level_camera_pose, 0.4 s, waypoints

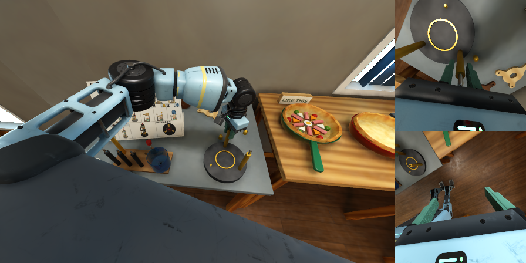R 431 86 27, 0 100 0, 94 0 -34, 110. L 140 459 354, 0 100 0, -39 0 92, 28. Base. Head 20 52. Camera 1354, 0 78 62, 100 0 0
R608522257500600500594500466110 L535615339500600500461500592028 B500500500 E500500

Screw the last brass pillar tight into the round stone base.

L533597338500600500458500591028
